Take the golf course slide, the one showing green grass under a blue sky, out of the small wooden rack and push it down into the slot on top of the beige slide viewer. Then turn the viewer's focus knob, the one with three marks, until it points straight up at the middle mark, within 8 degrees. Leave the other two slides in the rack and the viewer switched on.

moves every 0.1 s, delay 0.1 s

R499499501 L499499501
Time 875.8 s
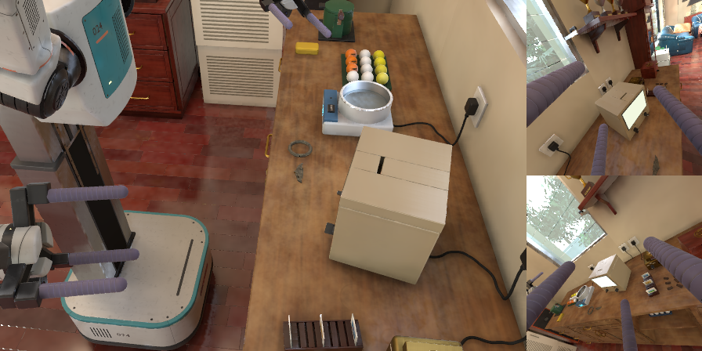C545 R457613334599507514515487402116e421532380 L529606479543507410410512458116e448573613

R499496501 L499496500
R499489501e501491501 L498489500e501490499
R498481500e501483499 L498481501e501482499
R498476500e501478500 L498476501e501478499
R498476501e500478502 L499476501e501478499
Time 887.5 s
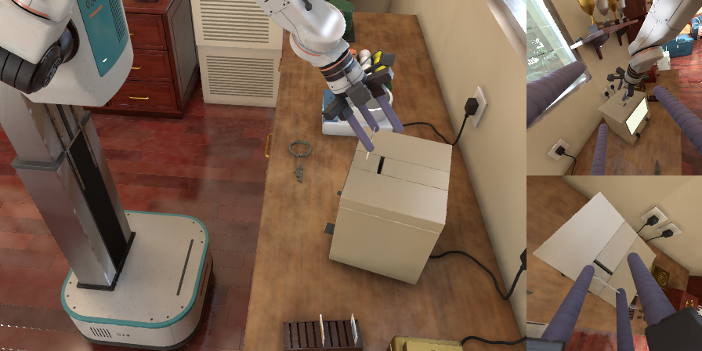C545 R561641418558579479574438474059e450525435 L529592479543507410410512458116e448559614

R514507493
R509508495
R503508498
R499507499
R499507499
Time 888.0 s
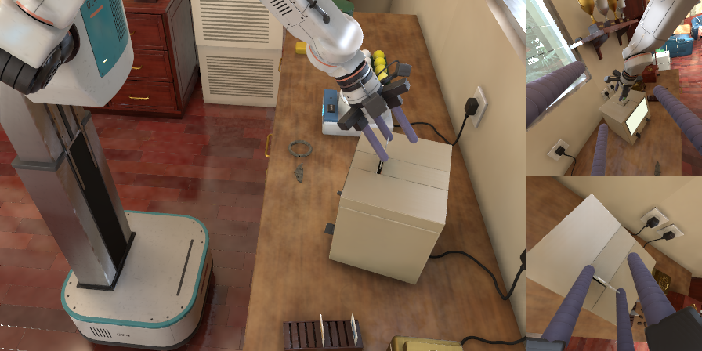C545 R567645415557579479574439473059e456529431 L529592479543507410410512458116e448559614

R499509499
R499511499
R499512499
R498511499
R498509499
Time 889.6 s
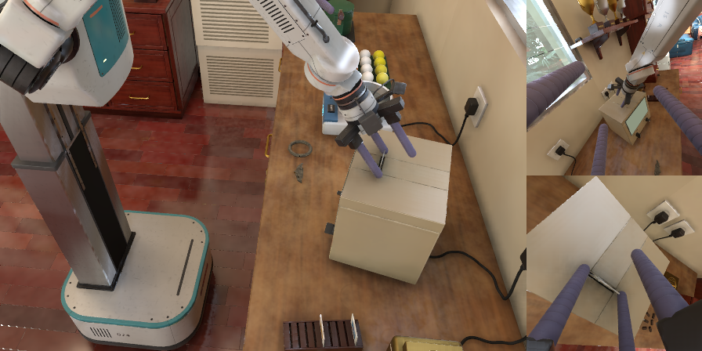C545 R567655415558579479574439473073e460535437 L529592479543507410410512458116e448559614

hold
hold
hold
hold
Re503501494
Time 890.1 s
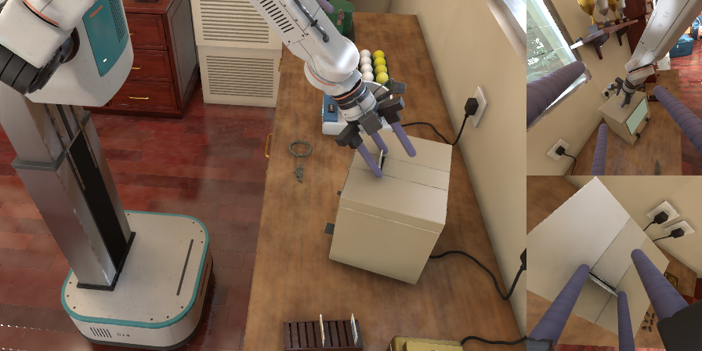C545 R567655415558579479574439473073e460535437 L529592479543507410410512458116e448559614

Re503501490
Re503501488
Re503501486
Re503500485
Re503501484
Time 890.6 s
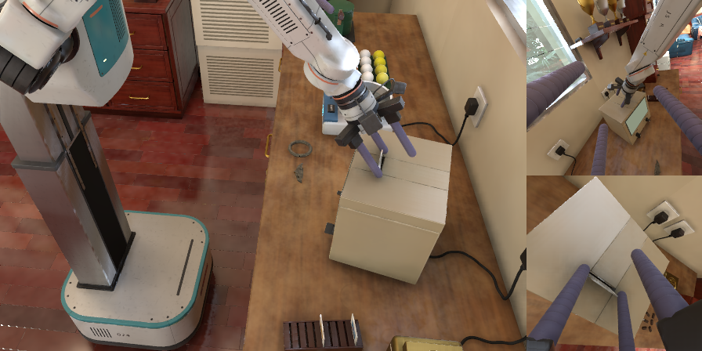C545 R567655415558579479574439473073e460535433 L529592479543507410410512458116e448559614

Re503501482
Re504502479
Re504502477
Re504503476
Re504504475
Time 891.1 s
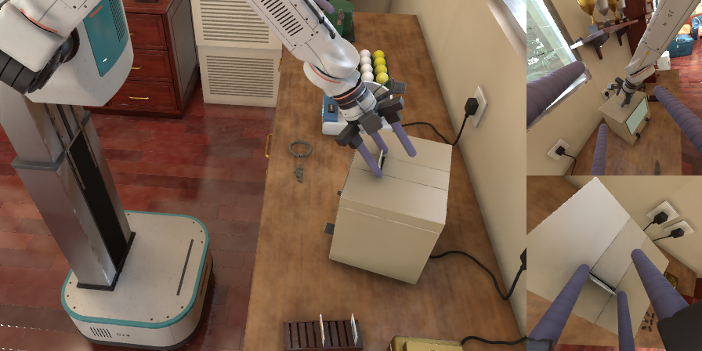C545 R567655415558579479574439473073e461534424 L529592479543507410410512458116e448559614

Re503505473
Re503507472
Re503508472
Re503509473
Re503510474
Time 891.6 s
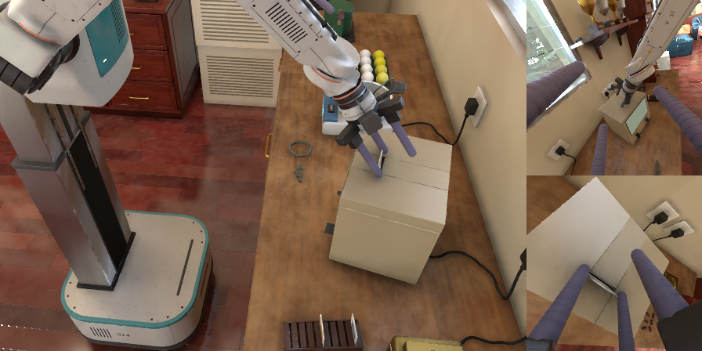C545 R567655415558579479574439473073e461536410 L529592479543507410410512458116e448559614

R491497502e499503482
R481493505500500499500
R468489510499503497500
R456489512497508496500
R451494512495511495500
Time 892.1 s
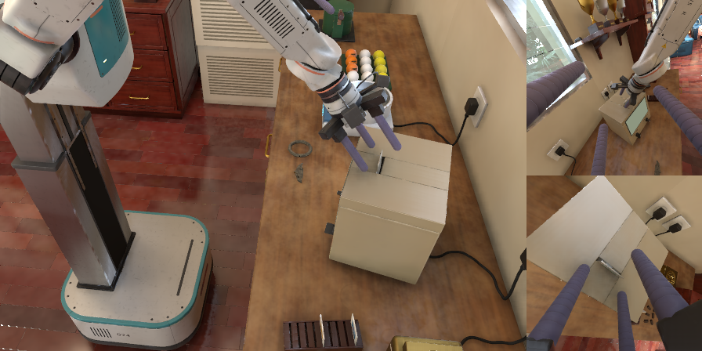C545 R558652418559577476571436471073e458532405 L529592479543507410410512458116e448559614

R450503509495513494460
R455517504494514493460
R463530499494515493460
R473540494494515493460
R482545492494515492500e532542543
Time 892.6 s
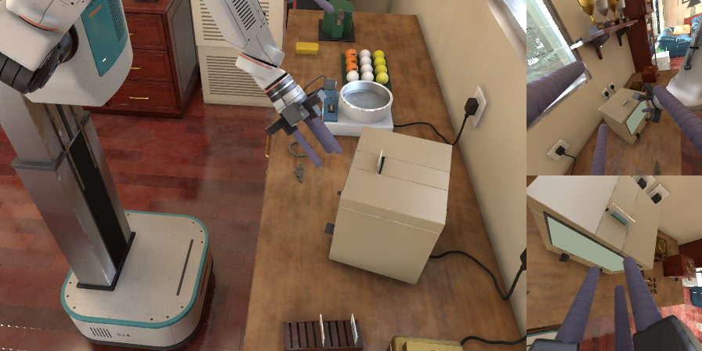C545 R534660421559566454554425462034e456529423 L529592479543507410410512458116e448559614

R489548491494515492500e533550541
R494547492494514493500
R498546491494514493500
R501547492495513493500
R502544493496510495500
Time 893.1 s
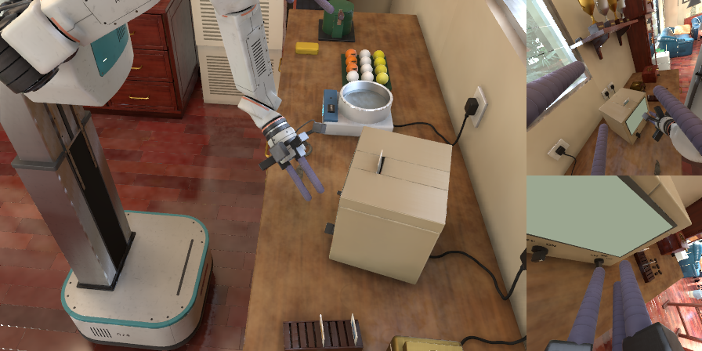C545 R531686417552551432532414460028e472556443 L529592479543507410410512458116e448559614

R503537495497507496500e517550496
R503527496498504497500e514539485
R501518496499502499500e509525485
R501509498e505514491
R500503499
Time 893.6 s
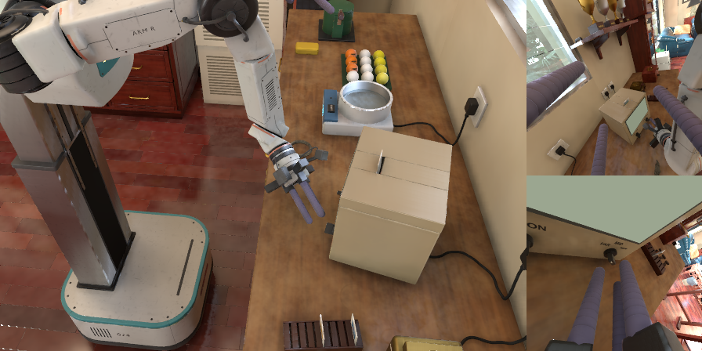C545 R533702415547546424523411461028e481579441 L529592479543507410410512458116e448559614

hold
hold
hold
hold
R502502494e503506490
R505505489e505510481
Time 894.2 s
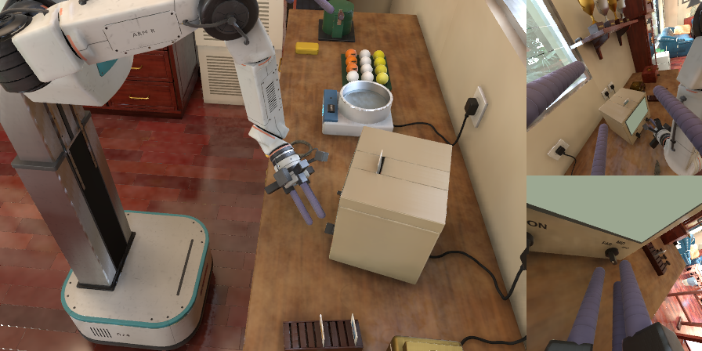C545 R533703415547546425523411461028e481580440 L529592479543507410410512458116e448559614

R506507486e506513475
R506507486e505513476
R505505488
R503504492
R502501496500499499500
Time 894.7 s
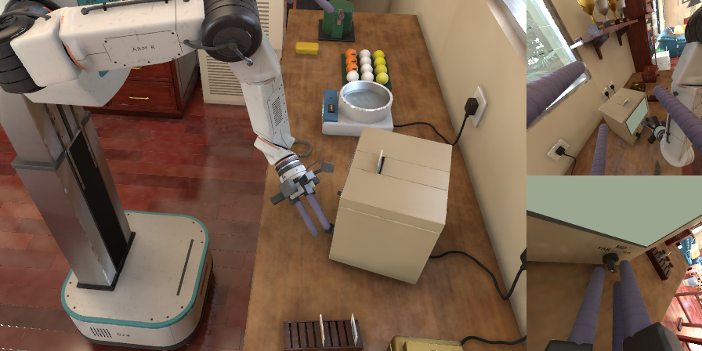C545 R537707408547546425524411461028e483585430 L529592479543507410410512458116e448559614

R501500498
R500500498
hold
hold
R499499499500500500472
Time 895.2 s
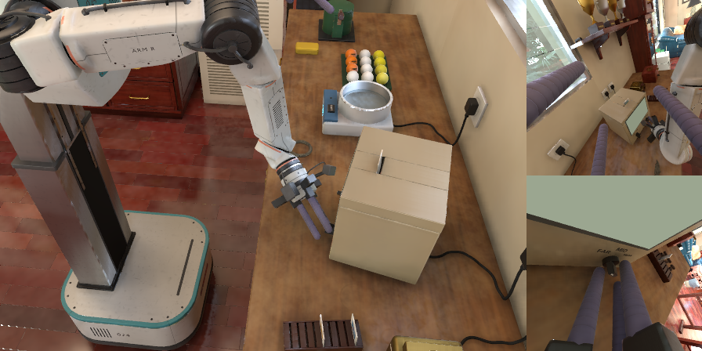C545 R538707407548545425523411461028e483586429 L529592479543507410410512458116e448559614

hold
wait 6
R499499501
hold
hold
hold
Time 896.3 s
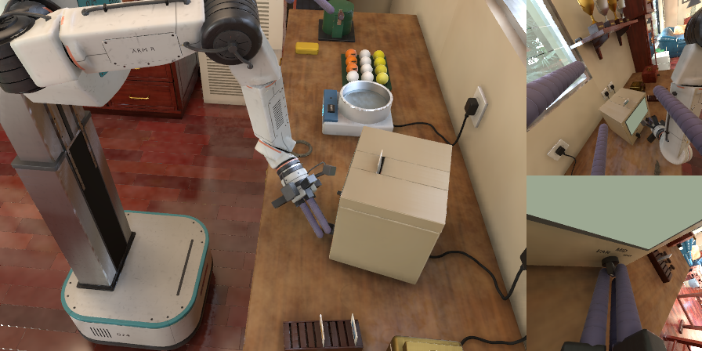C545 R538707407548545425523411461012e483586429 L529592479543507410410512458116e448559614

R499500501505500498500
R499500502510500497500
R499501502513500495500
R500501502516500494500
R500501502517500494500
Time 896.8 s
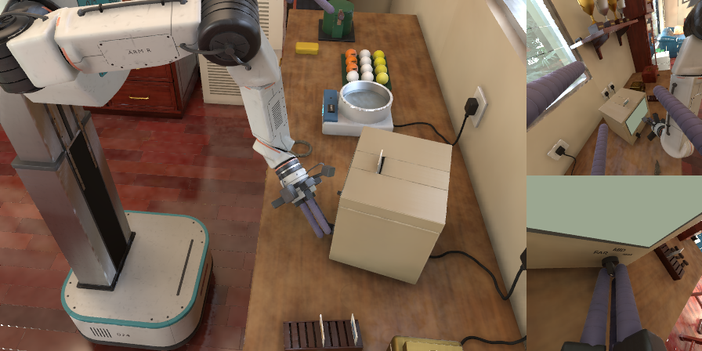C545 R538708407551553432518417448012e483583423 L529592479543507410410512458116e448559614

R500501502517500494500
R500501502517500494500
R500500502517500494500
R500500502517500494500
R500500502516500494500
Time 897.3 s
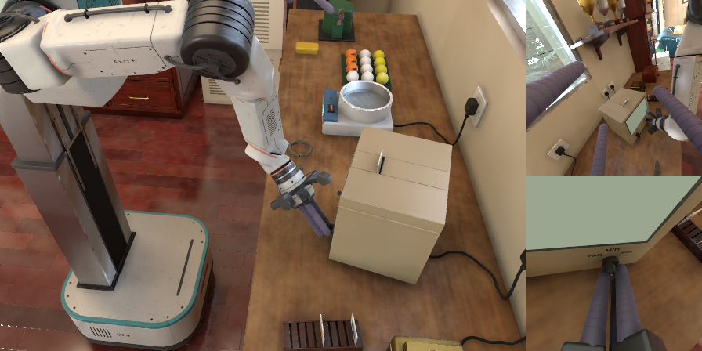C545 R538708409558566452510436424012e481577404 L529592479543507410410512458116e448559614

R500500502516500495500
R500499502516500495500
R500499502515501495500
R500499501512501496500
R499499501507500497500
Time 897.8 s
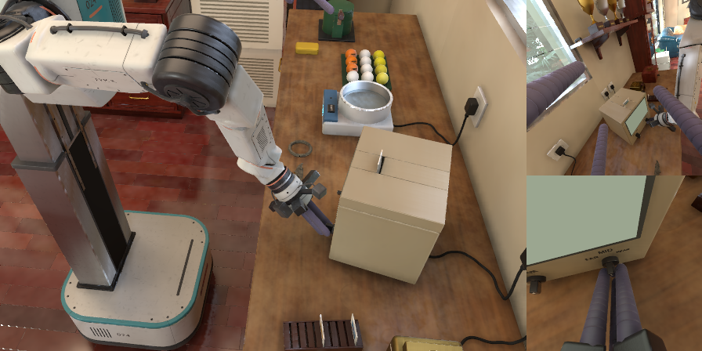C545 R538708410565571473504461408012e475578384 L529592479543507410410512458116e448559614

R499499500504500498516
hold
R499499500
hold
hold
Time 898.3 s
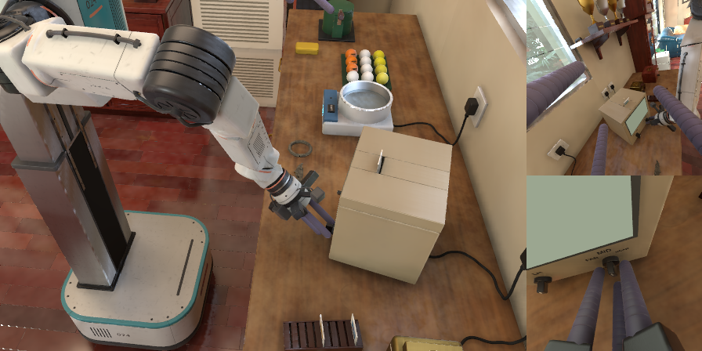C545 R539708410567570477503466406029e473579379 L529592479543507410410512458116e448559614

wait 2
R492492502
R484483505e498485503
R476474508
R471469510500500500540
R472471509500500500540
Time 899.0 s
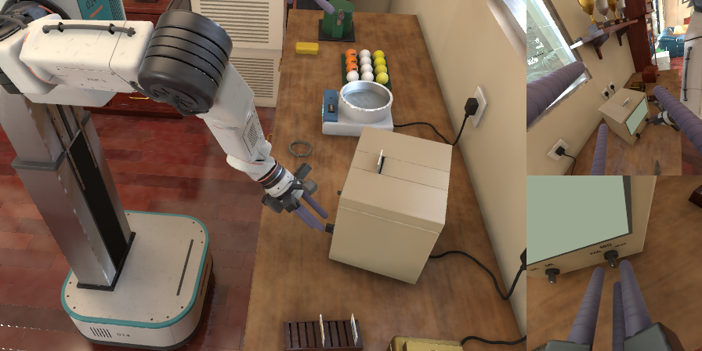C545 R533702412567570477503466406029e471573379 L529592479543507410410512458116e448559614

R477476507500500500540
R484484504500501500525
R491491502
R496496501
hold
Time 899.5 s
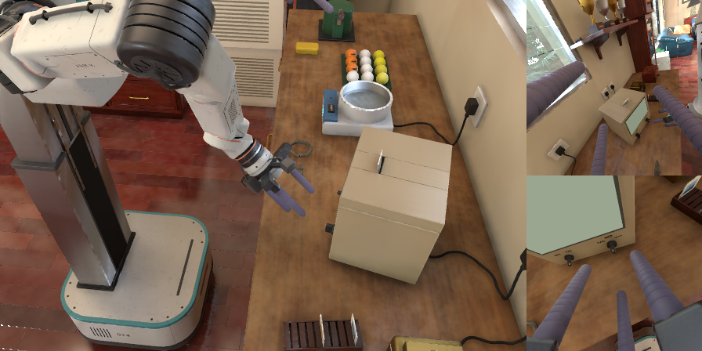C545 R522691416567570476503466406070e468564379 L529592479543507410410512458116e448559614

hold
hold
hold
hold
hold
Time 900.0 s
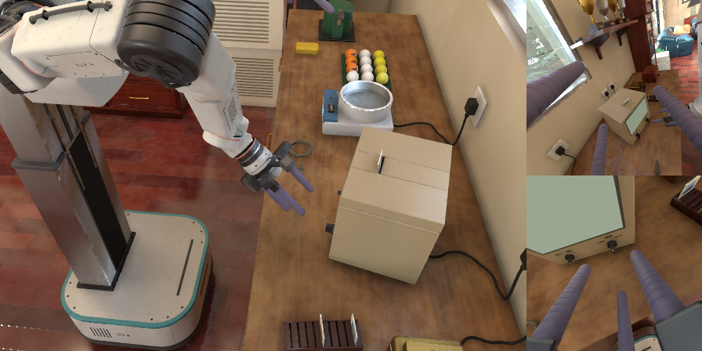C545 R522691416567570476503466406070e468563379 L529592479543507410410512458116e448559614

hold
hold
hold
hold
hold
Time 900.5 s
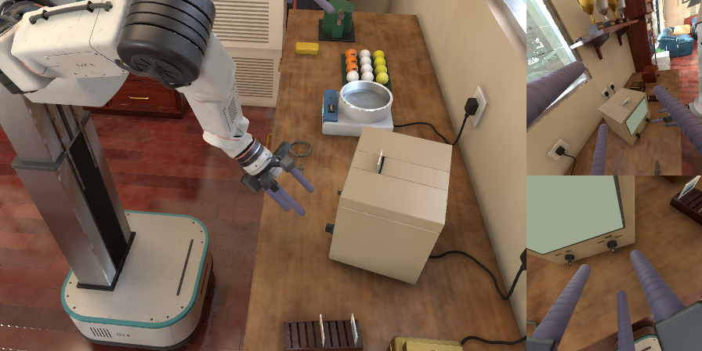C545 R522691416567570476503466406070e468563379 L529592479543507410410512458116e448559614

done
